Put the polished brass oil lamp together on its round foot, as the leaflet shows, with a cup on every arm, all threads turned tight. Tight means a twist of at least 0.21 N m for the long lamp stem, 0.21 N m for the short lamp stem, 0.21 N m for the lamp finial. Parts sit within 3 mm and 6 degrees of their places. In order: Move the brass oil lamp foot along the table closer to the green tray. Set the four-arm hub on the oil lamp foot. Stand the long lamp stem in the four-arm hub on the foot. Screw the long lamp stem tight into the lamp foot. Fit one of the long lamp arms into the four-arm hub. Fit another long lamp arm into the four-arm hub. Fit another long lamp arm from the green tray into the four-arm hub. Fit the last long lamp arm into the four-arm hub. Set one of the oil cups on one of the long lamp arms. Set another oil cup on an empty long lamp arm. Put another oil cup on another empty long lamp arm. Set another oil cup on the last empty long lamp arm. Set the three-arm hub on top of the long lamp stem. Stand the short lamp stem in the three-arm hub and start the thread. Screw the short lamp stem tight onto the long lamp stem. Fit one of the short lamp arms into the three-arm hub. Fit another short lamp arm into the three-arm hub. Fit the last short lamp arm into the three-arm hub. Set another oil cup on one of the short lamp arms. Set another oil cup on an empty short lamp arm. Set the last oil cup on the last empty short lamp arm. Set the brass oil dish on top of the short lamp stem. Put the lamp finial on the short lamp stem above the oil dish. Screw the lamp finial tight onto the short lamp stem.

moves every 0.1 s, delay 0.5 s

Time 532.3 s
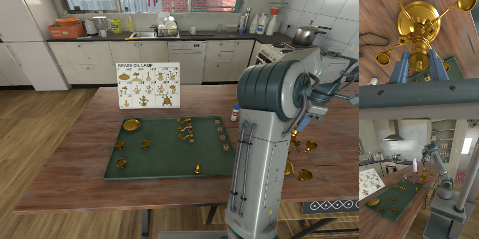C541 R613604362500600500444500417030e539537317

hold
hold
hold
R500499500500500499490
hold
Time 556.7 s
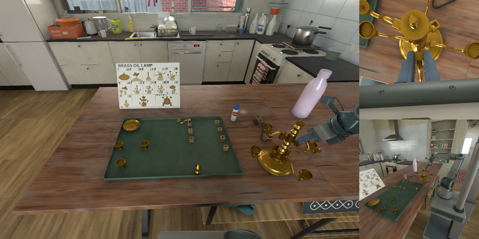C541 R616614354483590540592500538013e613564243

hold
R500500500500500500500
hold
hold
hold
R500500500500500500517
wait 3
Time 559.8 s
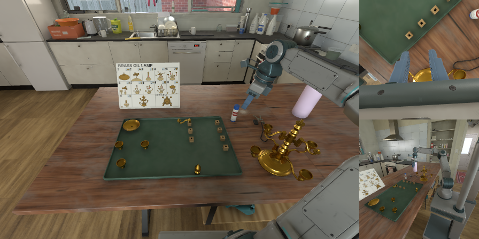C541 R565598389482598511555501584030e600553296

R453535534499484494500
R455537534499484494500
R457540533500485494500
R460544531500486494500
R464548528501487495500
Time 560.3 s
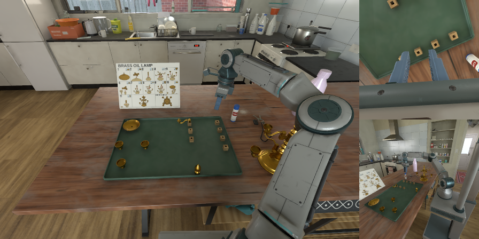C541 R541612407492600501529501596030e585561324

R473546521501491496500
R484539513501494498500
R495524506
R499511503501499500500
hold
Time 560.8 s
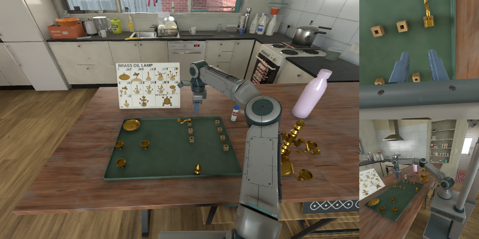C541 R519632423502600499503501600030e563576345

hold
hold
hold
R500508500
R500516500
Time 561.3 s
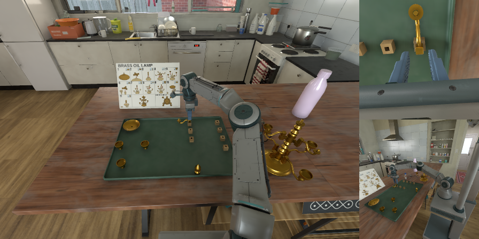C541 R512646428505600500495500600030e555586352

R500521500
R500518500
R500511499
R500505500
hold
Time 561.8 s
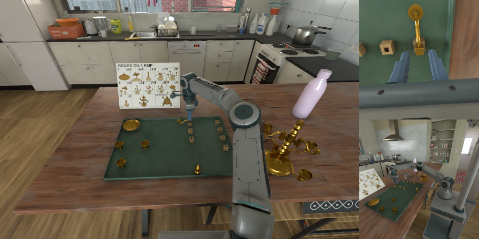C541 R513648428505600500495500600030e555586352

R500500500500500501470
hold
hold
hold
hold
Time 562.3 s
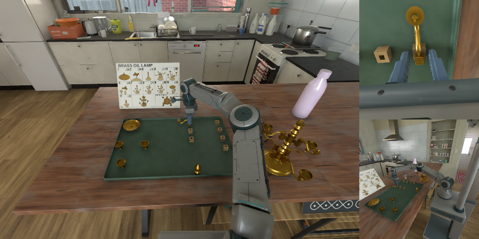C541 R513654428505600500495500600030e556589353

hold
R500485500
R502470499500502500500
R512454494501507500500
R526450489500514500500
R541451484500522500500
R549458479500528501500
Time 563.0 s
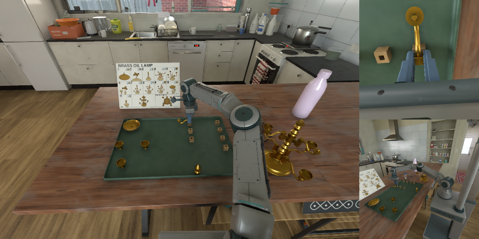C541 R513654428504600500495500600013e556589353

R555465476500531501500
R557470475500533501500
R558474475499534501500
R558477474500534501500
R559479474500533501500
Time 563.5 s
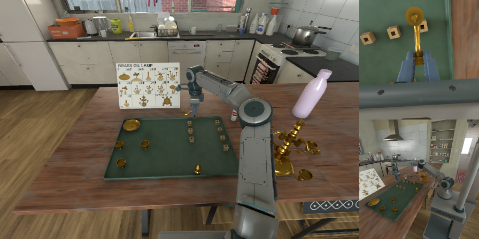C541 R521634424504600500512500599013e562578347

R559481473500533500500
R558483473500534500500
R557485473500534500500
R557486472501534500500
R557488472501533500500
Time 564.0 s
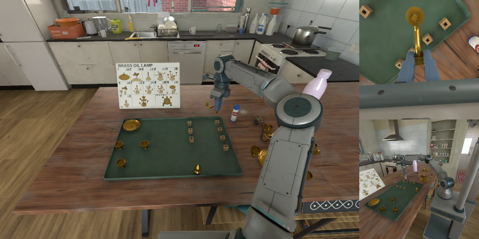C541 R553619411502600499568499573013e583563326

R556489471501533500500
R555490470500534501500
R554491469500534500500
R552493468500533500500
R548496465501532500500e502488470
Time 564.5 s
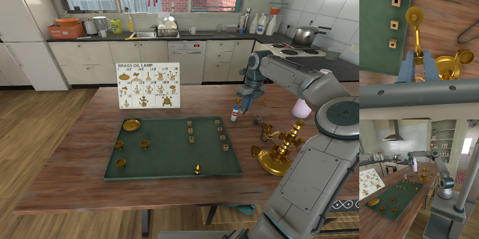C541 R579611399501600499596499529013e591556312

R543498464501531499500
R528502466500524499500
R512505472500516500500
R503505483
R500501493500502500500
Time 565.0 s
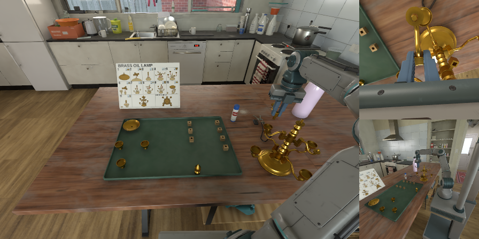C541 R608607382500600500594500466013e597549293

hold
hold
hold
R500500500
R501502501
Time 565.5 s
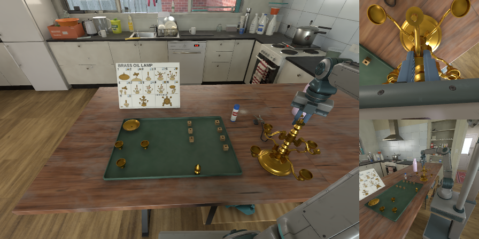C541 R618608369500600500579500439013e595545284

R501504501
R501505501500501500500
R501505501
R500506501
R500506500
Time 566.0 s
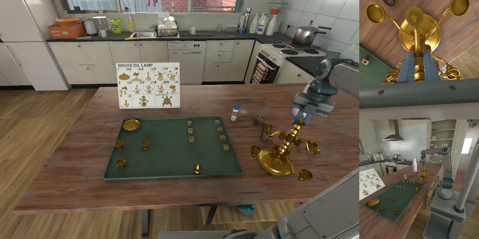C541 R618608369500600500579500439013e595545284

R500506499
R500506499
R500506500
R501506500
R500505500
